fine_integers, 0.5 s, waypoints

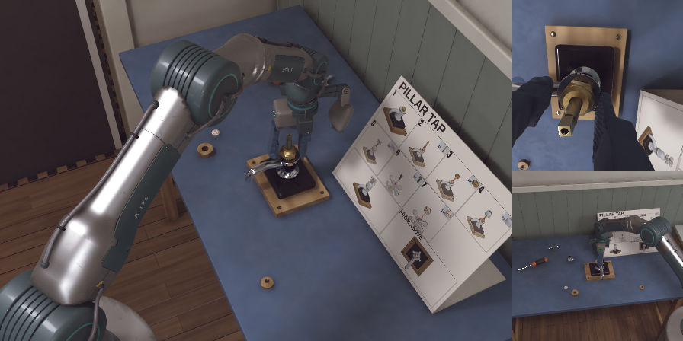R 710 124 937, 0 0 -100, 81 -59 0, 52. Base. Camera -28 -489 2000, 45 46 -77, 71 -71 -1
70958,12371,93698,27973,14235,-52,5220,0,0,0

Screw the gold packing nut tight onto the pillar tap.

71211,14910,93666,16800,26500,32,5220,2,1,0
